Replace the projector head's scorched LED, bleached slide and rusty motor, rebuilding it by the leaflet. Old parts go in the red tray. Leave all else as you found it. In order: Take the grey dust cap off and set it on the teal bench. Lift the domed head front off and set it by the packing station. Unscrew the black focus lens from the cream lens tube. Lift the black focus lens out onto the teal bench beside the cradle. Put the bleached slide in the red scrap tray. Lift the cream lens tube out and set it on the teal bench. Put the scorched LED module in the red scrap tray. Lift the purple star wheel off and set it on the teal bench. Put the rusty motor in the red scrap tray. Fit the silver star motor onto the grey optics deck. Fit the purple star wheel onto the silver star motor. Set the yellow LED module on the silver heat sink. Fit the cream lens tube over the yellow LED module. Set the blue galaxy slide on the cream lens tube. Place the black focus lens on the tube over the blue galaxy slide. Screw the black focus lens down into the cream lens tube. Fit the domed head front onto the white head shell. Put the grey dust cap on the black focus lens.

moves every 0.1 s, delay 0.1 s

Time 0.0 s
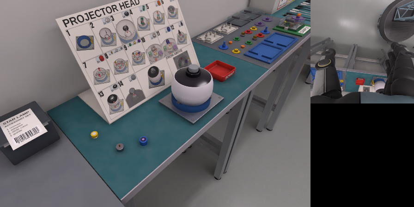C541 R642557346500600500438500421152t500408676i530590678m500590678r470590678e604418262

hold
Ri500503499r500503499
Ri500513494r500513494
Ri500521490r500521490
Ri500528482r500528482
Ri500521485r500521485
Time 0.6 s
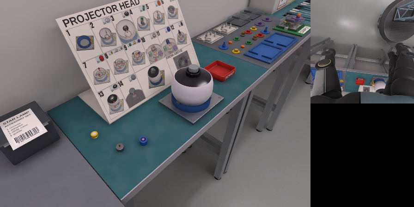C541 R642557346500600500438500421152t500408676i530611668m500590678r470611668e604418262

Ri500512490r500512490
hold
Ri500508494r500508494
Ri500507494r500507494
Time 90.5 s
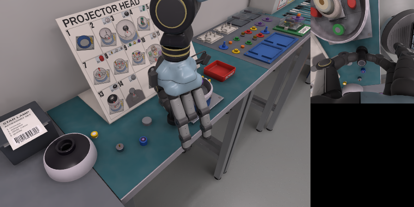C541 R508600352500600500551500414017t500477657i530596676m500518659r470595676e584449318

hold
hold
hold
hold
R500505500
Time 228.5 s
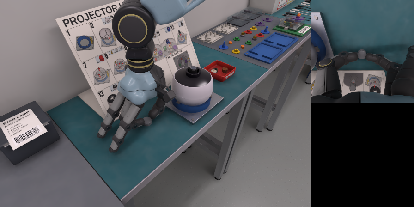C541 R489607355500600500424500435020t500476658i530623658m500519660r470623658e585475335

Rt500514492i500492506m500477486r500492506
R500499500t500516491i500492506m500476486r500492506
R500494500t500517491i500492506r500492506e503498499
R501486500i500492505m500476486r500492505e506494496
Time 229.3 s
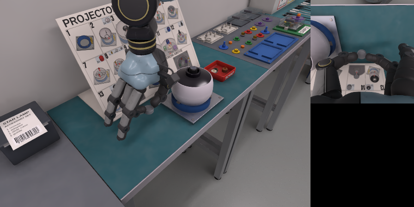C541 R493591357500600500424500434019t500476659i530604671m500519660r470605671e592467330

R531459519t500517490i500491504r500492504e530484479
R536462522500498500500e531488480
R539467525e531491481
R541472526500499499500i500498501r500497501e528494482
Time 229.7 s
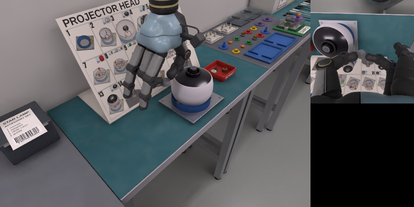C541 R506575366499600501426500432019t500476659i530595676m500519660r470597675e605462321

R540477525500499499500
R536483523500498500500
R527492517
R516500510
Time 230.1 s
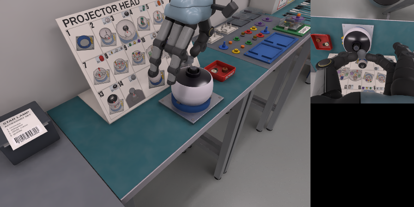C541 R521568375499600500428500431019t500476659i530594676m500519660r470595676e614461316

R506503504500500499500
R502502501
hold
hold
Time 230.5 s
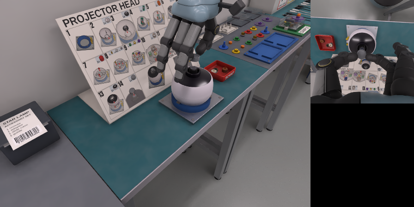C541 R523569377500600500428500431019t500476659i530594676m500519660r470595676e614461316

R500507499
R500513499e501508506
R500517499
R500515500
R499512499
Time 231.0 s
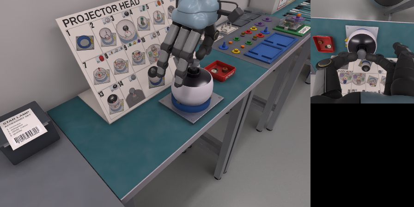C541 R523574376500600500428500431019t500476659i530594676m500519660r470595676e614464318

R499508500
R500504500
hold
hold
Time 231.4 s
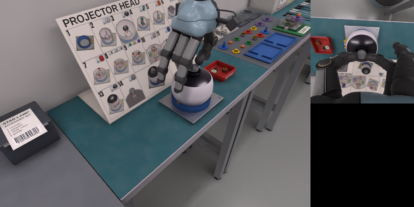C541 R523577376500600500428500431019t500476659i530594676m500519660r470595676e614464318

hold
R500503500
R500504500
R500505500
R499506500
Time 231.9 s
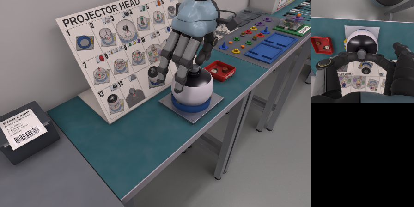C541 R523577376500600501428500431019t500476659i530594676m500519660r470595676e614464319

R500508499
R500509499499500500500
R500510500
R500511500
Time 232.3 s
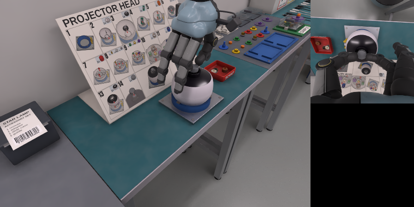C541 R523577376500600501428500431020t500477658i530594676m500520660r470595676e614465319

hold
hold
R500510500
R501511500
R501512500
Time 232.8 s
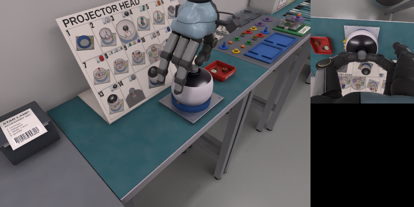C541 R522578376500600500428500431020t500477657i530594676m500520659r470595676e614465319

R501513499
R500514499
R501515500
R501515500
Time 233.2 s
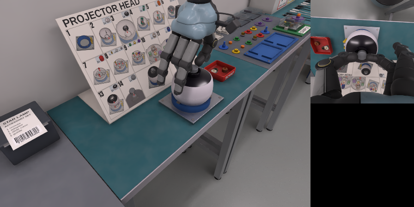C541 R522578376500600501428500431021t500477656i530594676m500521658r470595676e614465319

Rt500516494
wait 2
R501510499e503507503
R501506499e503505502
R500503500500500500500e502502500
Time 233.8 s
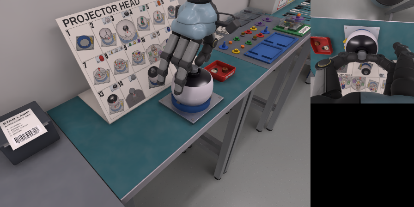C541 R523578376500600501428500431020t500477657i530594676m500520659r470595676e614465319

R500500500
R500500499
hold
hold
R500500500
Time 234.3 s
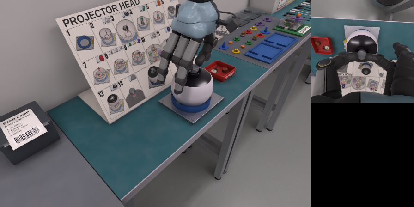C541 R523577376500600501428501431019t500477659i530594676m500519660r470595676e614465319

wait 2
Rt500516490m500475485
Rt500510495m500484492
R499501500t500502499m500497499
R499502500t500499500m500501500
hold
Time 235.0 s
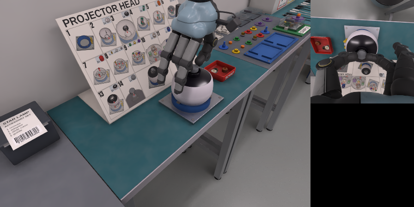C541 R523577376500600501428500431019t500476659i530594676m500519660r470595676e614465319

Rt500498500m500502500
hold
Rt500494500m500505500
Rt500492500i500514493m500507500r500513493
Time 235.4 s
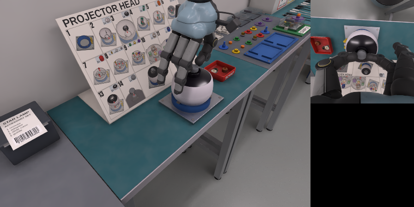C541 R523577376500600501428500431023t500475658i530594676m500521660r470595676e614465319

Rt500492500i500517491m500505500r500520489
Rt500496500i500517490m500503500
Rt500501500i500516489r500515490
Ri500514489r500512491
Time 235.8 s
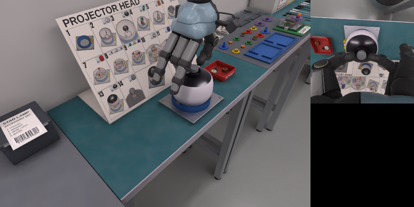C541 R522578376500600501428500431034t500469658i530613666m500526660r470614665e614465319

Ri500511491r500510492
hold
Rt500501500i500503497
Ri500502499
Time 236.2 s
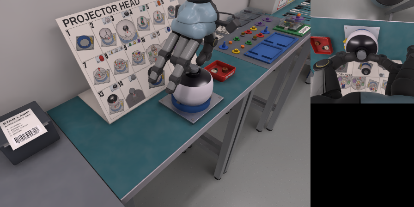C541 R522578376500600501428500431032t500471658i530623657m500526660r470624658e614465319

Rr500501499
R500500499
hold
R500498500
R500493500
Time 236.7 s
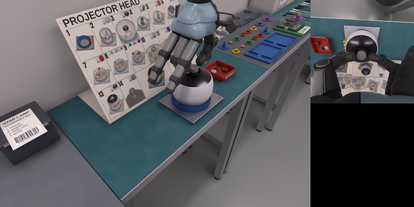C541 R523578376500600501428500431032t500471658i530625657m500526660r470625657e614465319

R500485499
R502474498e503489490
R506468495e507486485
R514466487e512482477
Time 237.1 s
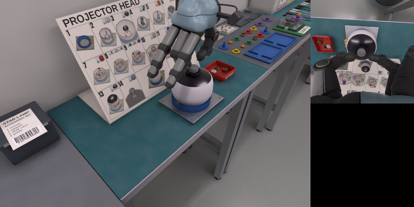C541 R523570376500600501428500431032t500471658i530625657m500526660r470625657e615461315

R520468480e517479471
R524472475e520480468
R523478477499500500500
R517486483
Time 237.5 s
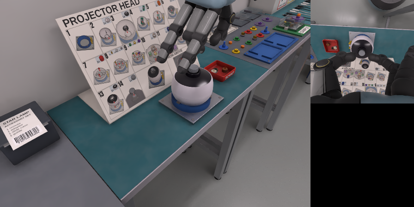C541 R531558368500600501428501431032t500471658i530625657m500526660r470625657e623452302

R510492490
hold
hold
hold
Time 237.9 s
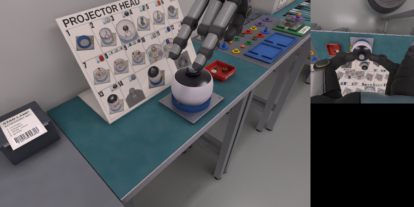C541 R535554364500600501428500431032t500471658i530625657m500526660r470625657e625451299

hold
hold
hold
hold
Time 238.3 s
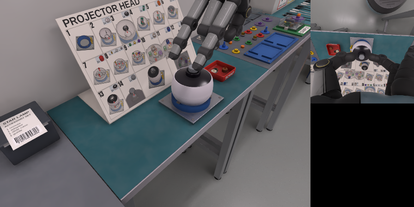C541 R535555364500600500428500431032t500471658i530625657m500526660r470625657e625451299

hold
hold
hold
hold
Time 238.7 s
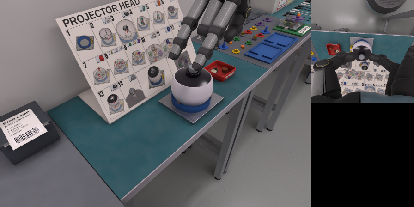C541 R535555364500600500428500431032t500471658i530625657m500526660r470625657e625451299

hold
hold
hold
hold
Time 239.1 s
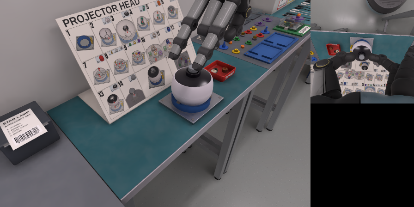C541 R535555364500600500428500431032t500471658i530625657m500526660r470625657e625451299

done
